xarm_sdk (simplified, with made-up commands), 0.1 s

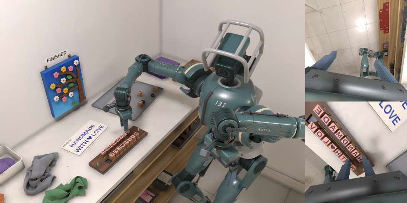R 433 -295 898, 1 0 -100, -1 -100 0, 33. L 369 348 1164, 0 0 -100, 0 -100 0, 110. Base. Camera 866 832 1927, -38 -71 -59, -88 48 -1
right.set_servo_cartesian([432.9, -295.0, 897.8, -179.8, -0.7, -0.8])
right.set_gripper_position(254)
left.set_servo_cartesian([369.3, 347.9, 1164.4, 179.9, 0.0, 0.0])
left.set_gripper_position(850)
base.move(0.0, 0.0, 0.0)

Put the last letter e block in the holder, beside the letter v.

right.set_servo_cartesian([383.2, -339.4, 897.8, -180.1, 0.0, -14.3])
left.set_servo_cartesian([369.2, 347.9, 1164.4, 179.9, 0.0, 0.0])
base.move(-0.2, 0.0, 0.0)
